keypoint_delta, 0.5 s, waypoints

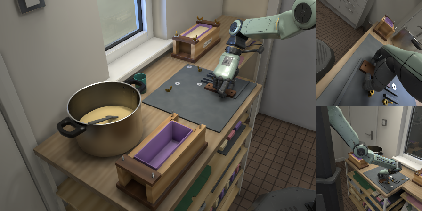R 254 697 997, 0 100 0, -58 0 -81, 20, tips 22 29 128, 23 83 130, 8 52 82, -14 48 73. Base. Camera 703, -3 60 80, 100 4 0

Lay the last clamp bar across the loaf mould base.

R498471496492501489509501513t500503499i501495499m500501494r500502494 B500500500
